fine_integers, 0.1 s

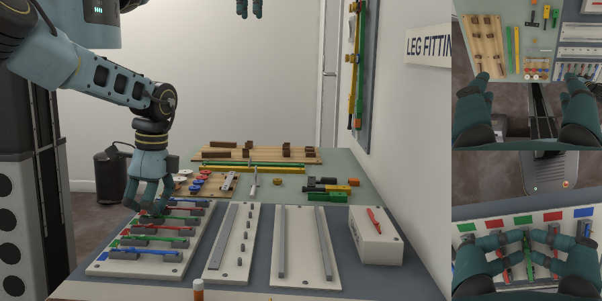R 268 -214 14, -8 1 -100, 13 99 0, 8, tips 19 -12 109, 19 12 109, -19 12 109, -19 -12 109. L 434 125 409, 0 0 -100, 0 -100 0, 112, tips 19 66 131, 19 -66 131, -19 -66 131, -19 66 131. Base. Camera 515 -957 316, -13 97 -23, 99 13 -1
26826,-21357,1371,-2009,-30502,-95,773,1861,-1206,10942,1857,1187,10893,-1857,1185,10882,-1857,-1175,10883,43413,12531,40880,-31401,-3,22,11170,1857,6611,13104,1857,-6609,13104,-1857,-6610,13103,-1857,6614,13101,0,0,0

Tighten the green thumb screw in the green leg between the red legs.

27049,-22593,1258,7914,-29537,319,746,1861,-1226,10891,1857,1174,10897,-1857,1195,10874,-1857,-1184,10875,43423,12544,40874,-31394,-3,15,11170,1857,6611,13104,1857,-6609,13104,-1857,-6610,13103,-1857,6614,13101,-10,-1,2
